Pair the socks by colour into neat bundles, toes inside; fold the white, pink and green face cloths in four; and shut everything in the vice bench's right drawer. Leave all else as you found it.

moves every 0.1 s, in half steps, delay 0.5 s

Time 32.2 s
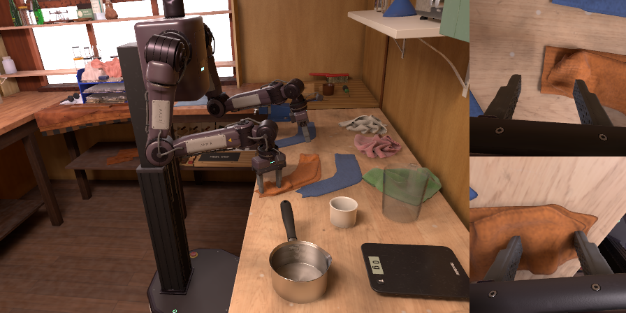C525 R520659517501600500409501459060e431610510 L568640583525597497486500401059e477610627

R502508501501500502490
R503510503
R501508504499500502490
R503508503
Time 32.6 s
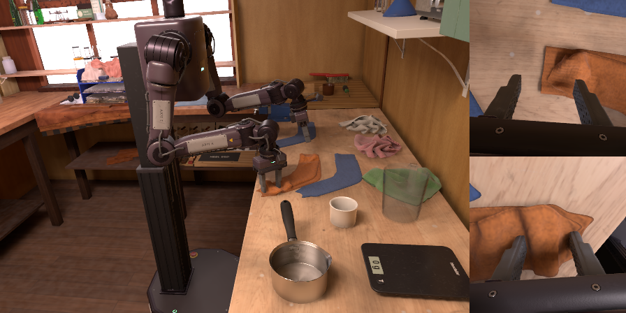C525 R522659517501600500409501459044e432610510 L568640583525597497486500401059e477610627

R502510501501500502493
R503508503
R503508503498500501494
R505508503498500501500
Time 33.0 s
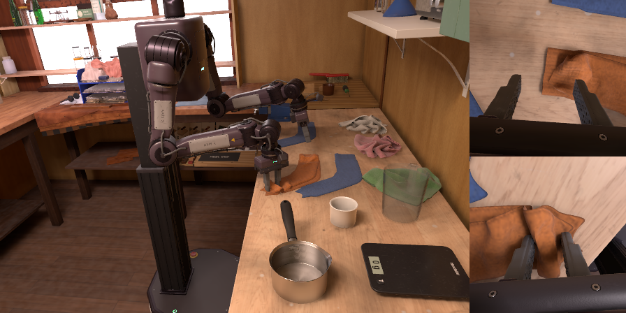C525 R523659518501600500409501459031e433610511 L568640583525597497486500401059e477610627

R502508501501500502495
R503508503501500502495
R503508503
hold
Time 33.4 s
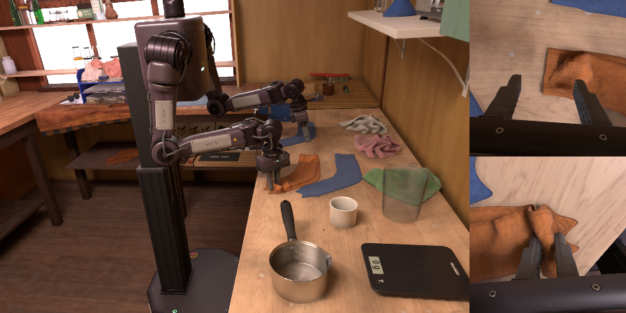C525 R524659519500600500409501459015e435611511 L568640583525597497486500401059e477610627

R498510501
hold
hold
hold
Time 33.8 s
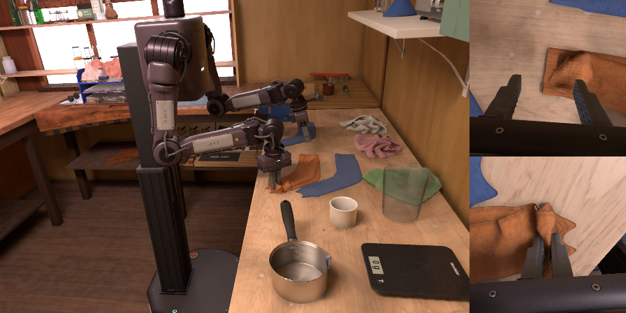C525 R525659519500600500409500459007e437611510 L568640583525597497486500401059e477610627

R498500501500500500500
R498496501
R501488502
R501474504
R503466503
R507466504
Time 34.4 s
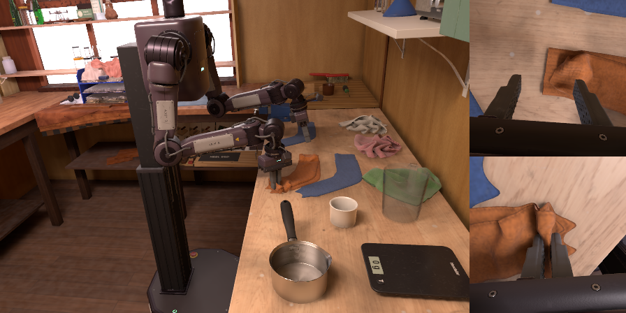C525 R526659519500600500409500459007e437611510 L568640583525597497486500401059e477610627

R512470505499500502500
R514472506498500507500
R517476508496500509500
R520482511496500509500
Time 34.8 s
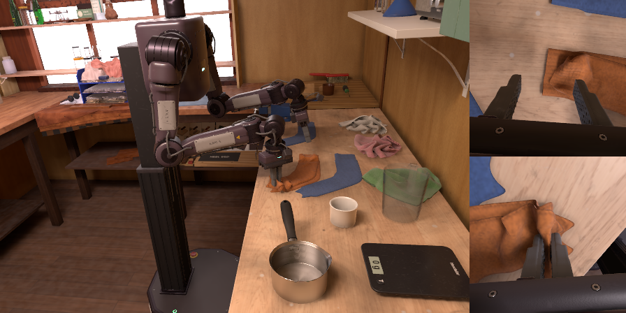C525 R526654520500600500409500459007e438611509 L568640583525597497486500401059e477610627

R522488512495500510500
R523496514495500512500
R522502512496500514500
R522508512494500514500
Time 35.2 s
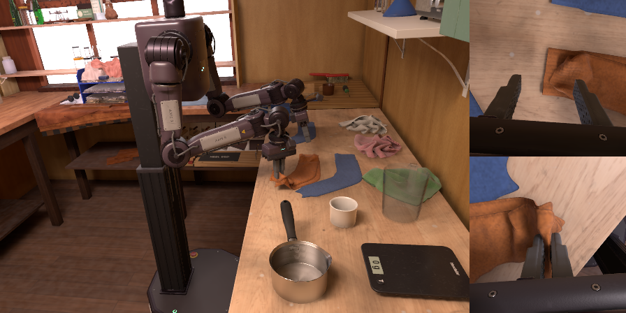C525 R530648521496600498409495459007e446611506 L568640582525597497486500401059e477610627

R522512510493500512500e547492518
R519514509494500514500e535496542
R515520508494500514500e530496541
R510522507495500512500e531492522
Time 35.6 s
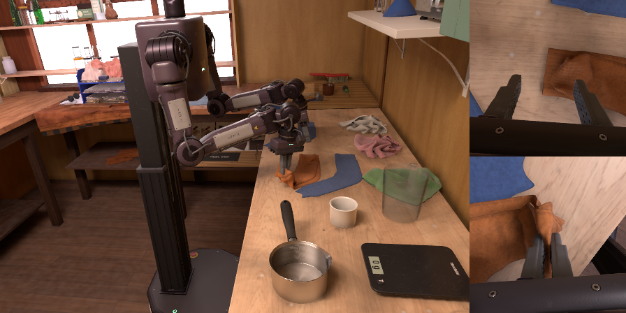C525 R535647523488599495410487459007e454610506 L568640583525597497486500401059e477610627

R505518505496500507500
R502512501
hold
R498500499500500500500
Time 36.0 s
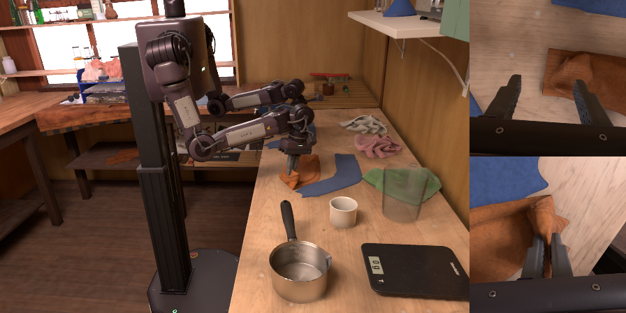C525 R540651526475596489412473461007e465609513 L568640583525597497486500401059e477610627

hold
hold
hold
hold
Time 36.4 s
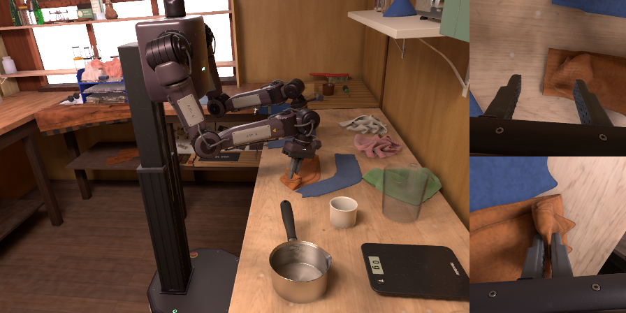C525 R541654526472595488413469461007e468608514 L568640583525597497486500401059e477610627

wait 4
R500500500500500500505
hold
R502500501501500498514
R505500503501498496500
R507500504501498496520
R512498507502500493500
R517498510505500490503
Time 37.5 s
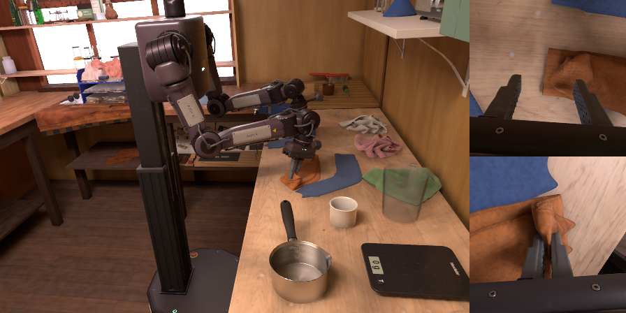C525 R541654526472595488413469461007e468608514 L568640583525597497486500401059e477610627

R522500510505500490500
R522500512504500491500
R522500512504500491500
R522500510504500491500
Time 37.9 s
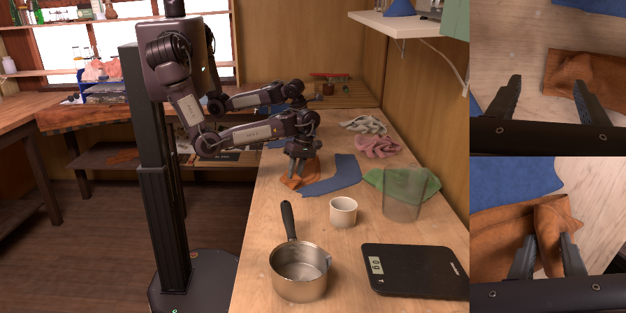C525 R543654527475596488413472460027e468608514 L568640583525597497486500401059e477610627

R524500510505500490500
R522498510505500490503
R517498510504500493500
R512498507502500493500
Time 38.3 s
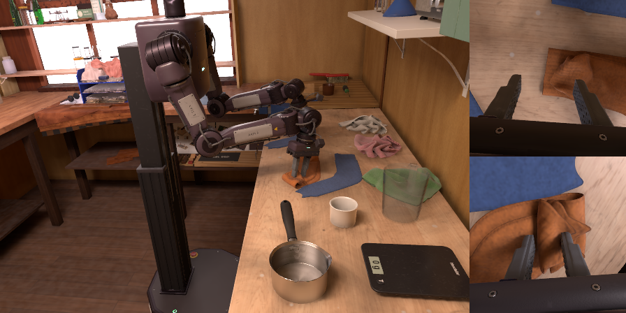C525 R549654530483598492411481460030e470607516 L568640583525597497486500401059e477610627

R510492505
R507484504503500495504
R510472505504500493500
R510466505504500491504
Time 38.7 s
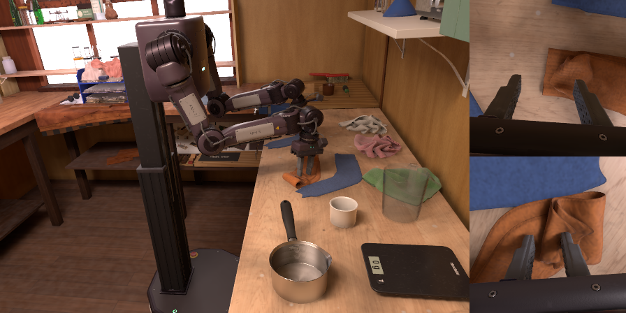C525 R554654532488599495410487459030e471607518 L568640583525597497486500401059e477610627

R510460505502500491500
R508460506502500493506
R507460504503500495500
R505462503503500497503
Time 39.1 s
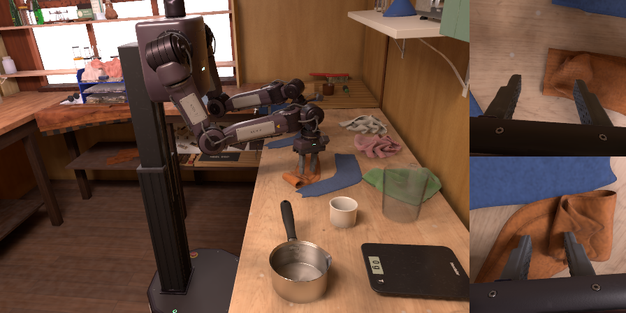C525 R557651533493600497409493459037e471607519 L568640583525597497486500401059e477610627

R502468501
R498476501
R498486501
hold
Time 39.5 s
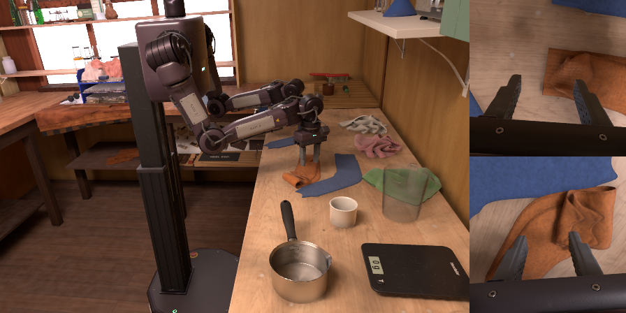C525 R559644534499600499409498459047e472607519 L568640583525597497486500401059e477610627

hold
hold
R495496491499500498500 L497502497
R492492479499500498504 L495504491501500502500
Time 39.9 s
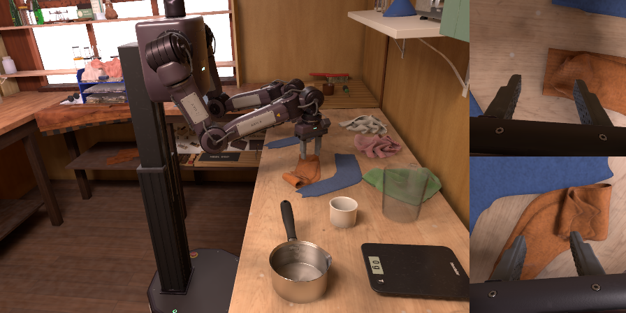C525 R560638535499600500409500459050e473606519 L568640583525597497486500401059e477610627

R489484462499500496500 L494508485499500504500
R487478448499500496507 L492512479500500506497
R487478439499502496500 L491514477502500508500
R487480439498502494500 L492514479502500508500
R487480441498500494500 L493514481500500506500
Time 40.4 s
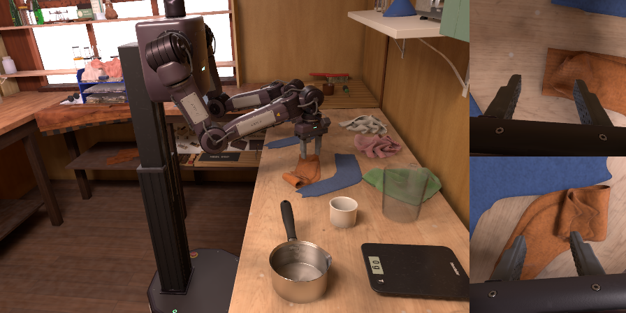C525 R559637533500600500409500459050e473606519 L568641582525597497486500401059e477610627

R485480442499500496503 L493514483500500506500
R487480441499500496500 L494514487502500506500
R489482439498500494500 L495514489501500504500
R489484439496500495500 L495514491499500504500
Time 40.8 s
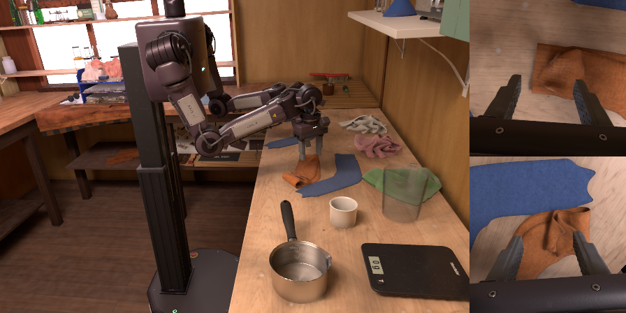C525 R557633522503600499409503459057e470607516 L566644578520598497486500401058e478609624

R489486439496500495500 L496512495499500504500
R489486439498500494500 L497514497501500504500
R489488439498500494500 L497514497501500504500
R489488439496502495500e503500497 L497514497
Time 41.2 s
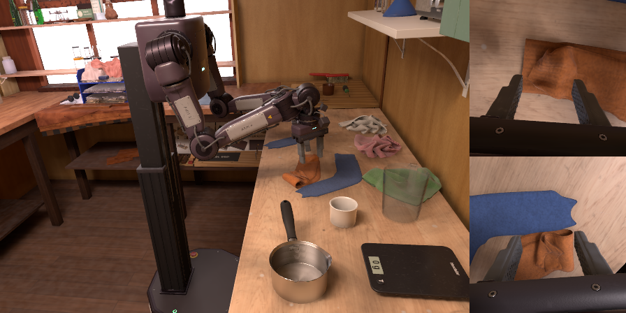C525 R554628506508600499409507459060e466608512 L565648574515599498486500401056e480609621

R489488439496502495500 L499514498501500502500
R489488441496500495500 L498514499501500502500
R491490438496500495500 L498512499499500502500
R491490438496502495500 L498514501
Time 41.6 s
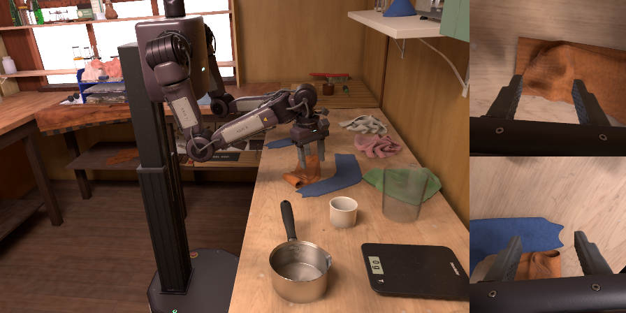C525 R553626494511599497409509459060e465609511 L565651572512599498486500401056e481608620

R489492441496502495500 L500512500501500502500
R492494457497500497500 L498508501
R495496474498500499500 L498504501
R495496489 L499502502
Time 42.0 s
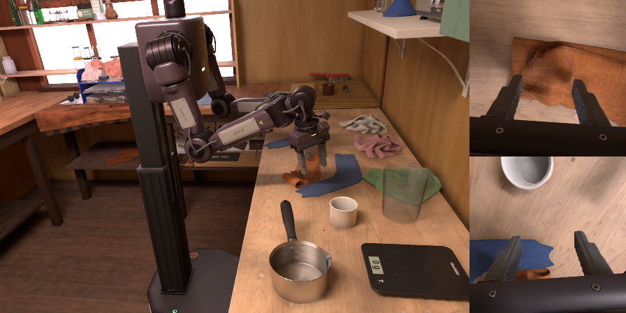C525 R551624480515599495409512459060e465609510 L565654572510599499486500401056e482608619

L499500502500500500497
hold
hold
L499498502500500500503
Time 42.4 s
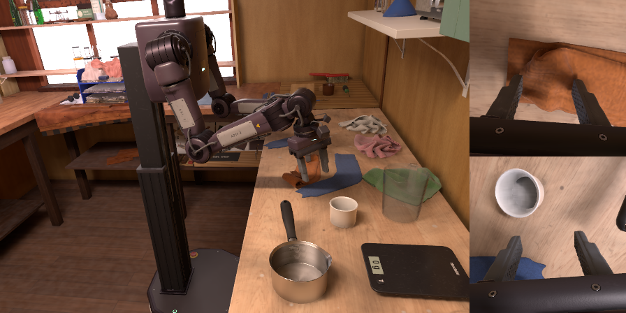C525 R549622469518598493410514460060e466608508 L565657571509600499486500401056e482608618

hold
R499498502
hold
R499498502
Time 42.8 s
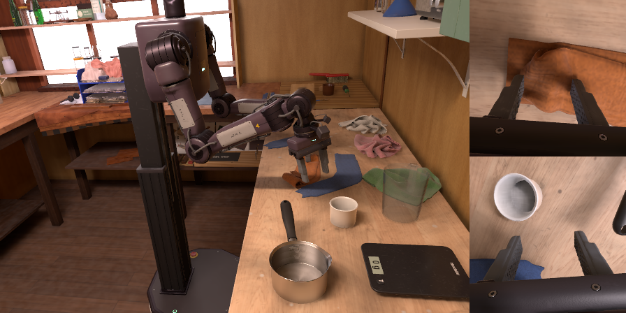C525 R549622468518598493410514460060e466608508 L565657571509600499486500401054e482608618

hold
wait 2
R497496505
hold
hold
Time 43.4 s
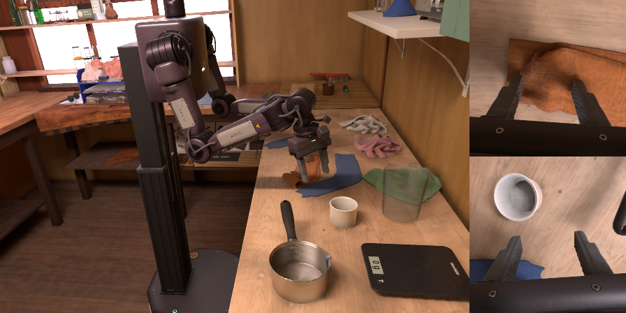C525 R549622468518598493410514460060e466608508 L565657571509600499486500401056e482608618

hold
L498502501
L498506501
L501508502
R499498502 L501510502
L499510502
L499512502
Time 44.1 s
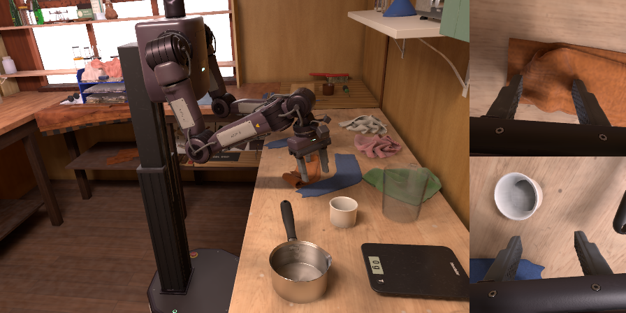C525 R549622468518598493410514460060e465608508 L565657571509600499486500401056e482608618

hold
L499510502500500500500
hold
hold
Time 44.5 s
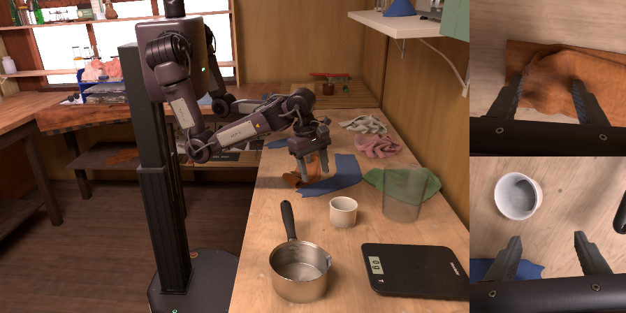C525 R549622468518598493410514460060e466608508 L565659571509600499486500401056e482608618

L496510501502500499492
L498508499
L497508497500498500490
L496510495
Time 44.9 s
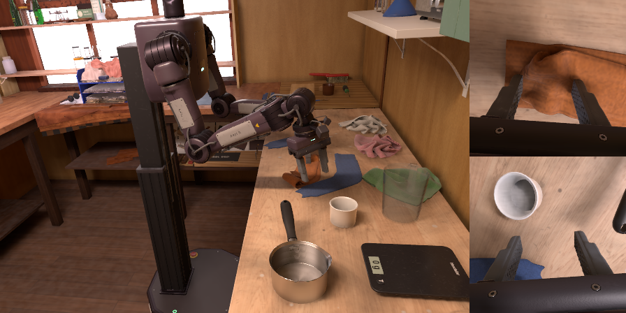C525 R549622468518598493410514460060e466608508 L566659571509600498486499401056e482608618

L495510495
L495508497502500499490
L495508497502500499490
L496510499501500502490
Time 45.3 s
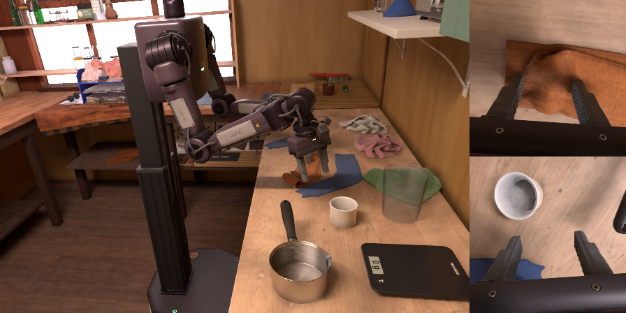C525 R549622468518598493410514460060e466608508 L566659571509600498487499401056e483608618

L495510497501500502490
L495510497502500499493
L495510497502500499490
L495510497
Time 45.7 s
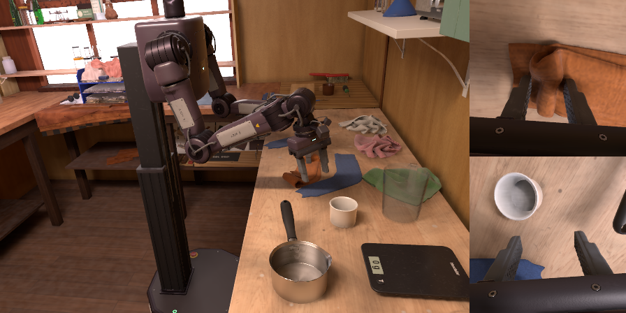C525 R549622468518598493410514460060e466608508 L565659569509600498487500401036e483608617

L495510497501500502492
L495510497
L495510497500500500495
L495510495500500500495
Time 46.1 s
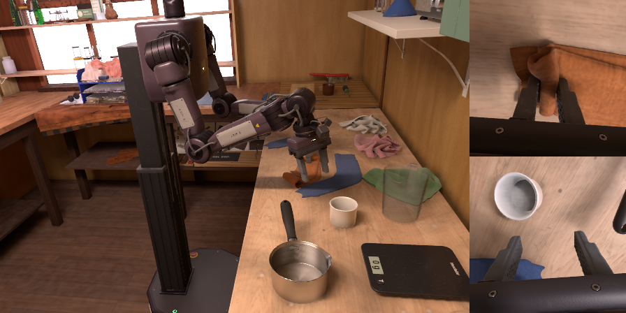C525 R549622468518598493410514460060e466608508 L565659567509600498487500401017e483607617

hold
hold
hold
hold
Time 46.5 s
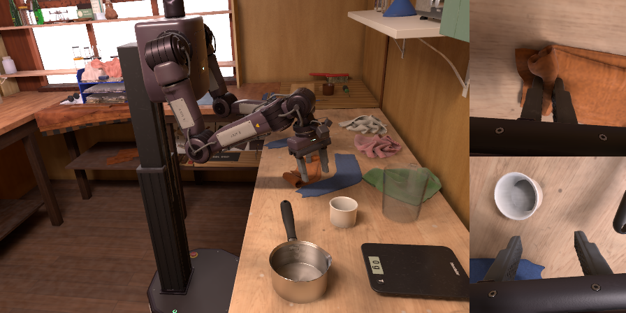C525 R549622468518598493410514460060e466608508 L565659566509600498487500401007e484607616

hold
hold
L498500501
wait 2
L499500502e513496502
Le520494503
hold
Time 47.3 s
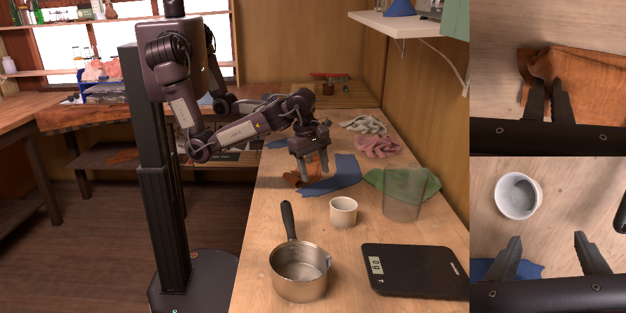C525 R549622468518598493410514460060e466608508 L565659566509600499487500401007e484607616

Le518492499
Le525490499
Le527488501
Le529488500
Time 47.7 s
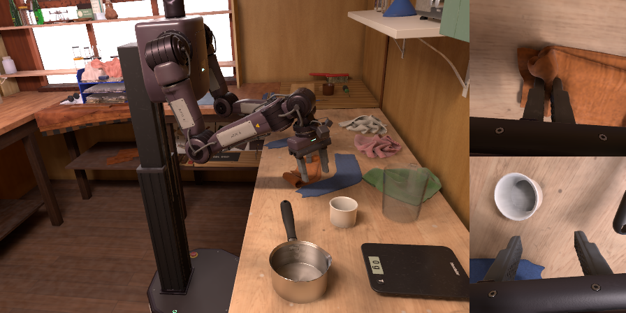C525 R549622468518598493410514460060e466608508 L565659565509600499487500401007e486607616

Le532486501
Le534486503
Le537482506
Le538480510
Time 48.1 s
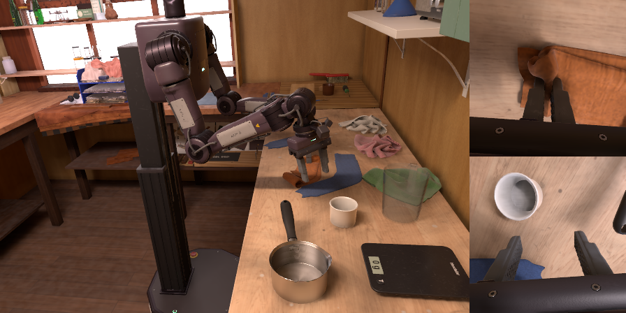C525 R549622468518598493410514460060e466608508 L565659565509600499487500401007e489605616

Le541478513
Le544476517
Le545474520
Le546470524
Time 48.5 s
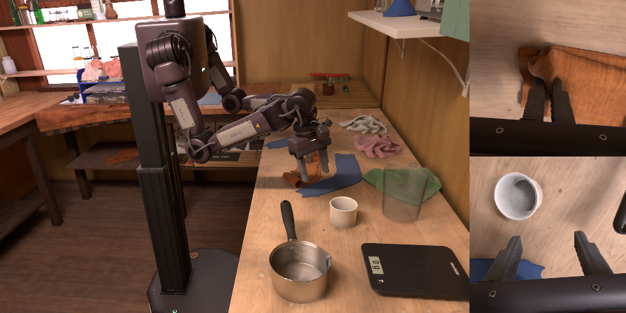C525 R549622468518598493410514460060e466608508 L565659565509600498487500401007e496602617

Le545468527
Le543466525
L496500501500502500500e532474516
L494498500e519482507
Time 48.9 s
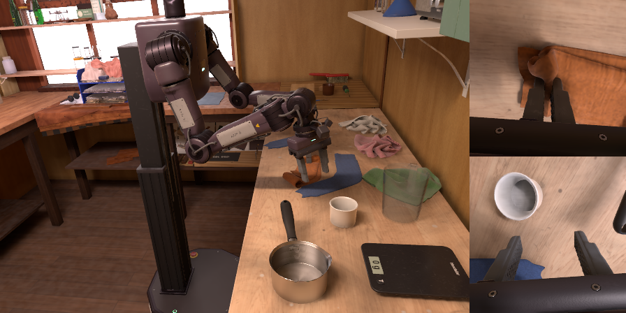C525 R549622468518598493410514460060e465608508 L565659565509600498487500401007e504598620

L491484492500506500500e534466511
L492468488500510500500e564428521
L491460490500510500500e566418519
L488460493501510502500e548430509
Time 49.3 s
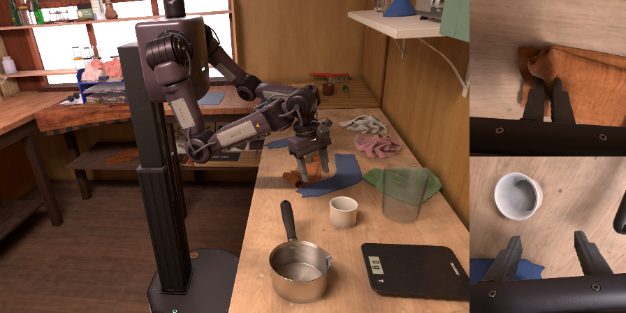C525 R549622468518598493410514460060e466608508 L565659566509600499486500401007e512591625

L484460488500514500500e535444500
L485460484499514498500e526454495
L483462478501516496500e520462490
L481466476501518496500e517466487
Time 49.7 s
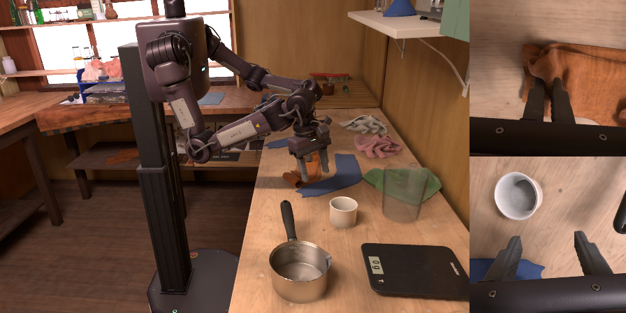C525 R549622468518598493410514460060e465608508 L564653564509600499481500402007e523579629

L478470475501518496500e513472488
L480472473499520496500e511474487
L478476473499520496500e512470482
L475478472501520496500e511468480
